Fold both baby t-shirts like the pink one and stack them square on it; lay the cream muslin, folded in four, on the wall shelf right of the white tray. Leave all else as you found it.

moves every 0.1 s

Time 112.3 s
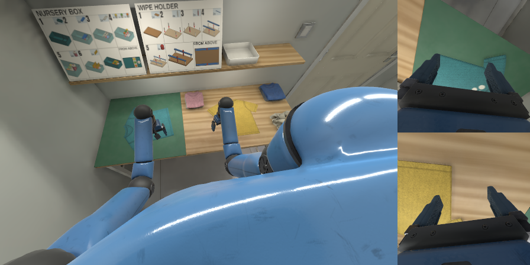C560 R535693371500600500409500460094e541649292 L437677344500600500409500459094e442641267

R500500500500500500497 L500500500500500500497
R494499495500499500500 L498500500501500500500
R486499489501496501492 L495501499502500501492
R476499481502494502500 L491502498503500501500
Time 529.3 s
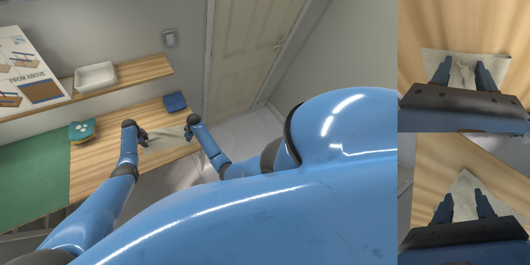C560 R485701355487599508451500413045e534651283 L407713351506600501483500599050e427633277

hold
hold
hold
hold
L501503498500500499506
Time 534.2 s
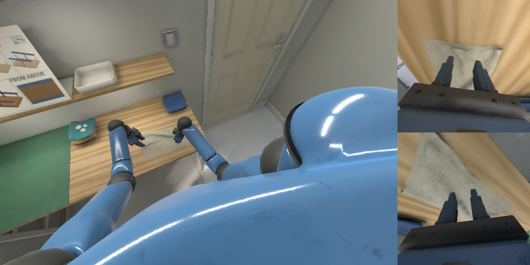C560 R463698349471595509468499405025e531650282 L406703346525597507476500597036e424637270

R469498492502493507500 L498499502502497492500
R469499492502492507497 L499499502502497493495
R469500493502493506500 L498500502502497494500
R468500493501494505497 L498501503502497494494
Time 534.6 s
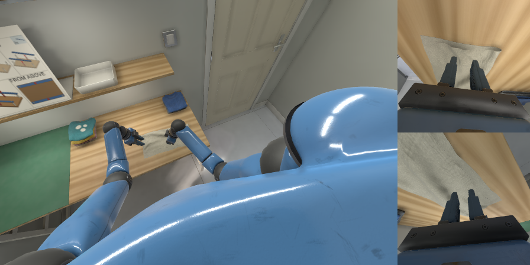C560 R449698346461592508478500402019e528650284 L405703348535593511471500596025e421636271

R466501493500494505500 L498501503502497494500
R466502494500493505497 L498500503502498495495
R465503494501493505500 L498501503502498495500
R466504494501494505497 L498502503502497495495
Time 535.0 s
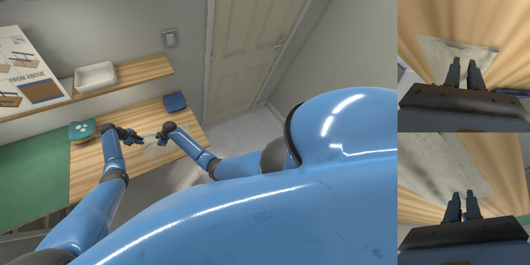C560 R433699343454589505489499401013e521647287 L404703349542589515467499594014e418634272

R467505494500494505500 L499502502502497495500
R468505494500494505497 L499502502502498495495
R471506494501494505500 L499503502502498495500
R474508493501494505500 L499504501501498495500
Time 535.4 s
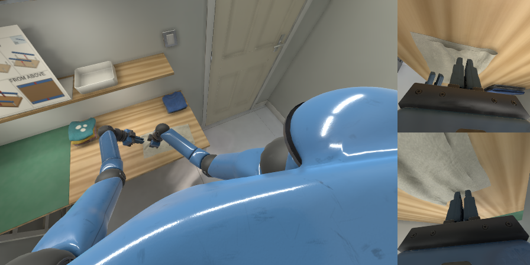C560 R420702341448585501498499400009e514644291 L404705350548585519464500593008e416632273

R478511492500494504500 L499507500501498495500
R482513493500496503500 L500509501
R487514494500498502500 L500511500501499499500
R493513496 L500511500501500499503
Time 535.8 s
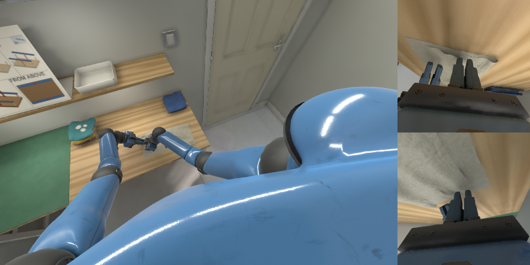C560 R412708338444583498503499400009e508641293 L404709350552583521462500593008e413630275

R497508498 L500506500500500500503
L500501500500500500503
L501500499500500500503
L500499499500500500497
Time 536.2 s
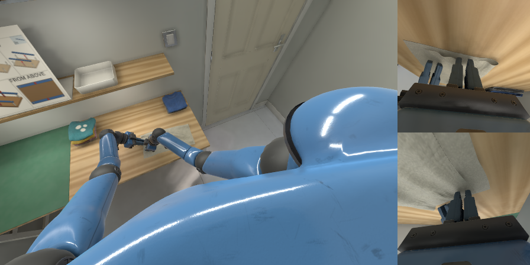C560 R412710338444583498503499400009e507641294 L404710350552583521462500593011e412629276

hold
L500500500
hold
hold
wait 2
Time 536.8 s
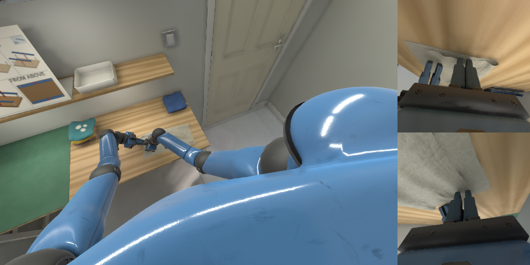C560 R412710338444583498503499400009e507641294 L404710350552583521462500593006e412629276

L500501500
L500503500
L500504500
L500503500
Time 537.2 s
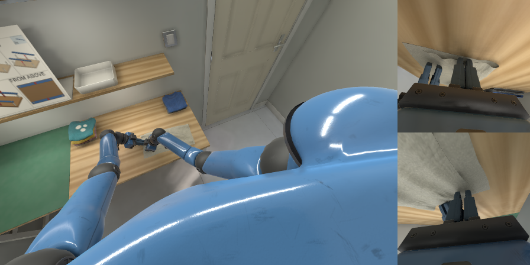C560 R412710338444583498503499400009e507641294 L404712350552583521462500593006e411628277

L500503500
L500504500
hold
hold
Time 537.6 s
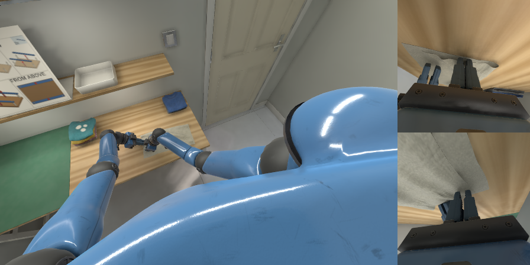C560 R412709338444583498503500400009e507641294 L403712351552583521462500593006e410626279

hold
R499502502 L501503499
hold
R499503501501500500500
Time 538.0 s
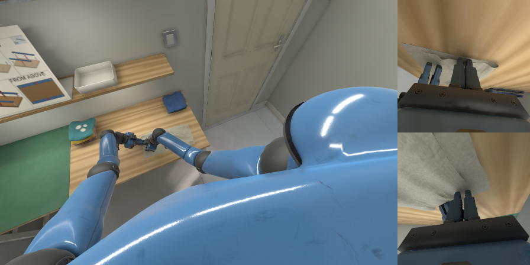C560 R412710338444583498503500400009e507641294 L403712350552583521462500593006e411627278

R499503501
R500503501
R500502501
hold
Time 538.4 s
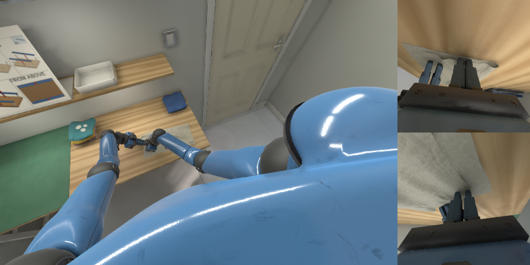C560 R411711338444583498503500400009e506640294 L403712350552583521462500593006e411627278

hold
R500501500 L501504499
hold
R499500500500500500497
R499501501 L501503499
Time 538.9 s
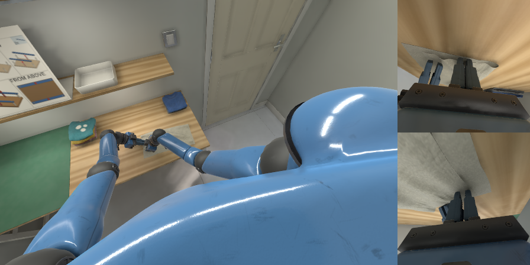C560 R411711338444583499503501400009e506640294 L403712351552583521462500593006e410627278

hold
R500501501500500500508
R500501500
L501504499
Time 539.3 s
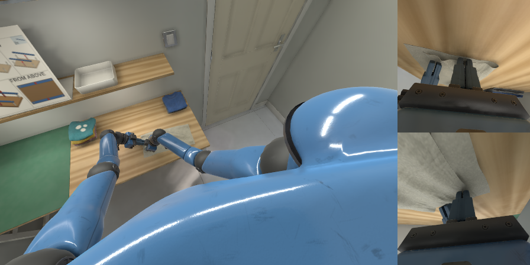C560 R411711338444583499503501400007e506640294 L403712351552583521462500593006e411627278

R500500500
hold
hold
R499501501
L501503499
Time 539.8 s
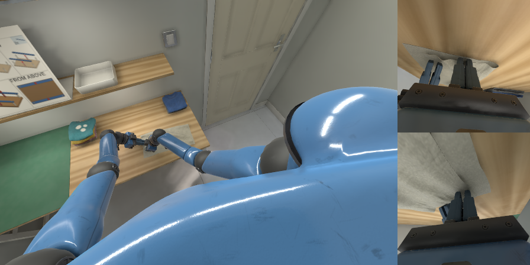C560 R411711338444583499503501400007e506640294 L403712351552583521462500593006e410627278

hold
hold
R500501500
R500501498
R500501497 L501504499
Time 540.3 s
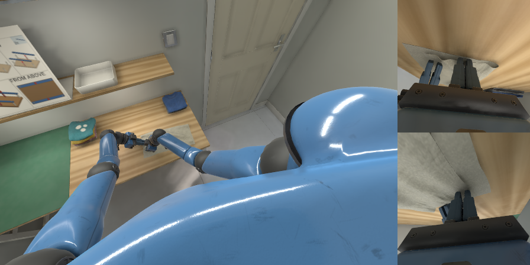C560 R411711338444583499503501400007e507641294 L403712350552583521462500593006e411627278

R501501496
R501501495
R500501495
R500501495
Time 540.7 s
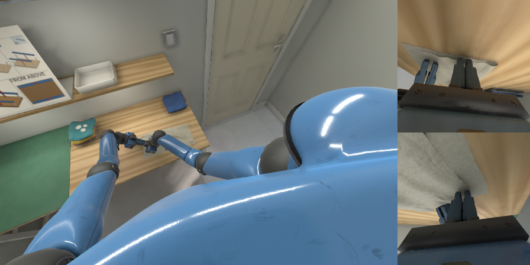C560 R412711336444583499503501400007e508642293 L403712351552583521462500593006e410627278

R501501495499500500500 L501503499
R501501495
R500501495
R500501495
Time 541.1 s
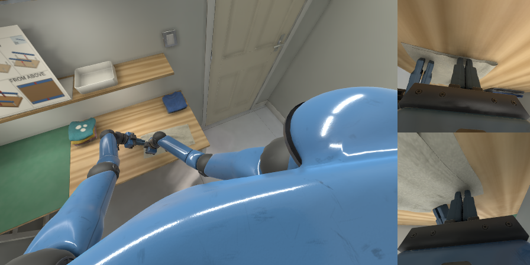C560 R412711334444583498503500400007e509642291 L403712350552583521462500593006e411627278

R501501495 L501504499
R501501495
R500502495
R500501496
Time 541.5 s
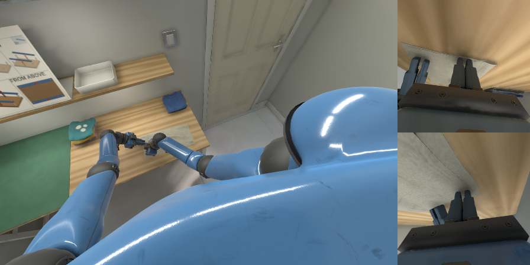C560 R412711332444583498503500400007e510643290 L403712351552583521462500593006e410627278

R500501497
R500502498
L501503499
hold
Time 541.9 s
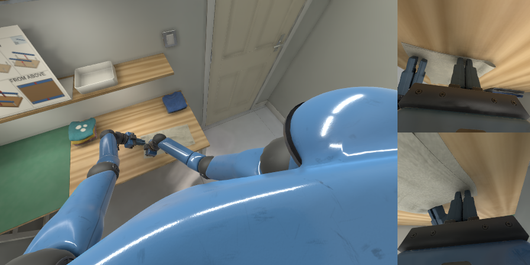C560 R413711331444583498503500400007e510644289 L403712350552583521462500593006e410627278

hold
R501493500500500500506 L499495499
R504484500499500499505 L499487499500500501504
R507479500499503498500 L500481499500504502500
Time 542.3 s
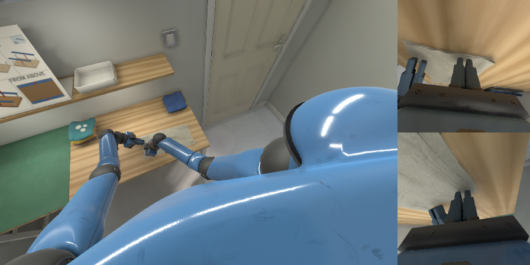C560 R414708330444583498503499400007e512644288 L403709350551583521462500593006e413630275

R513481499499507497508 L502481498500508503508
R520485499498510496500 L507484500501512504500
R526488500498512495507 L512489502501515505504
R532491500497513495500 L515491503501516505500
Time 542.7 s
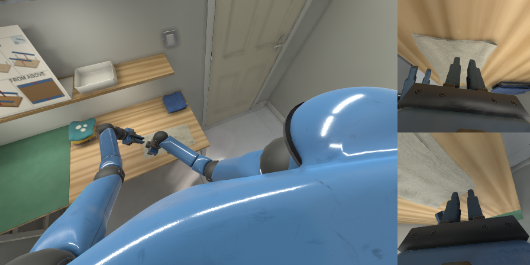C560 R422701330450586503489497401019e518647284 L406702350549586513479497598018e415630276

R535493499497513495503 L518492503502516505504
R536494499497513494500 L521493503502516506500
R536495499498513494504 L523495503501516506504
R534497499498512494500 L523496503501516505500
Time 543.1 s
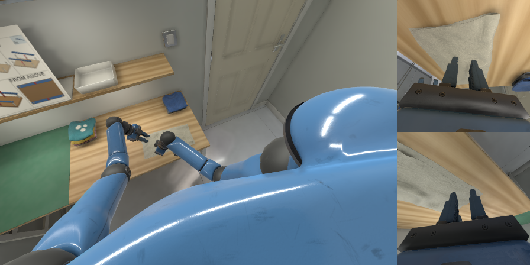C560 R438698329458590509469495405026e528650278 L415699351543590504504494600026e421631278

R531498500497512494503 L522497503501516505503
R527499500497512495500 L521499502501517506500
R524501500498511495504 L521500502502517506504
R523501500498511495500 L522500502502516505500
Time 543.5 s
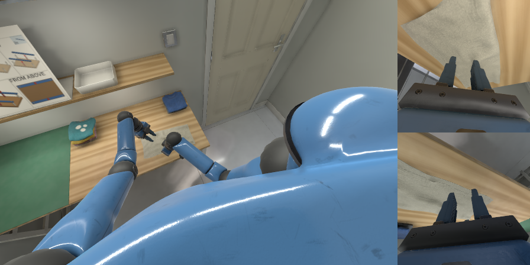C560 R451698329468594512452495413033e534651275 L424699353535593496530493595033e427631280

R522500500498510495503 L523500501501515505503
R521500500498510495500 L524499500501516506500
R520500501498511495503 L525500500501516506503
R520500501498511495500 L525500500502516505500
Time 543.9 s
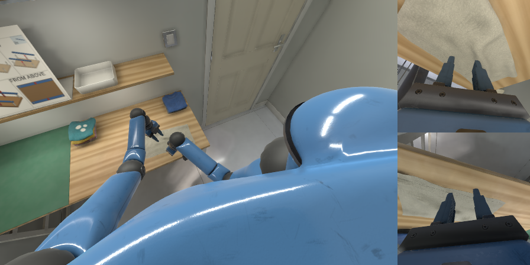C560 R460698330477596514437496422039e536652273 L435699353525596490553495585039e434631281

R518500501498510495503 L526500500502516505503
R517500500498510495500 L527500500501516505500
R516500500498510495500 L527500500501515505500
R512500501498508496500 L522499500501512504500
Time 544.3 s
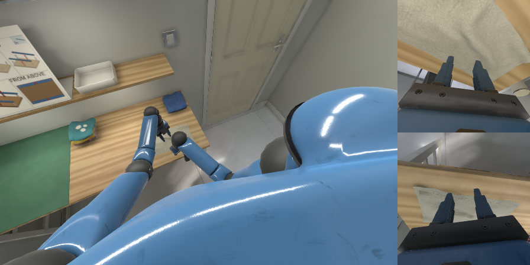C560 R468698330486598514426499433042e538652272 L447699353514598487572498569042e442632281

R507500501499506498500 L515499499501508503500
R503500500 L507500499501504502500
L501501499500501500503
L500500500
